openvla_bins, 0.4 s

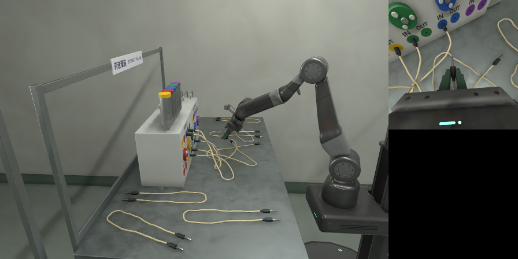R 173 39 1488, -42 70 58, 54 -33 78, 12. Base. Camera 686, -5 -93 -36

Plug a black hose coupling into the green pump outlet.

80 148 134 126 55 107 1 128 128 128
